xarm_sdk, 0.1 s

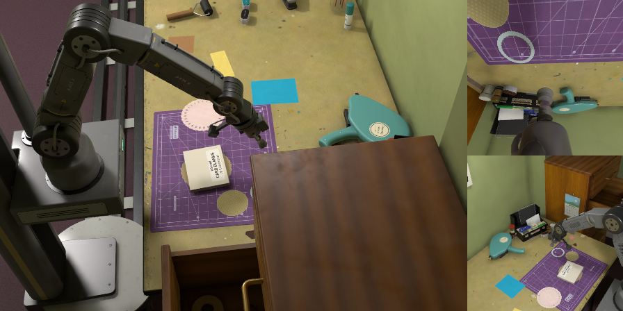R 576 -55 118, 40 -5 -92, -12 99 -10, 40. Base. Camera 452 -1055 1301, 3 64 -77, 99 -11 -5
arm.set_servo_cartesian([575.7, -55.4, 117.9, -173.6, 22.9, -170.3])
arm.set_gripper_position(850)
base.move(0.0, 0.0, 0.0)

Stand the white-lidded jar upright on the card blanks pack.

arm.set_servo_cartesian([625.4, -65.0, 121.9, -172.7, 25.3, -169.9])
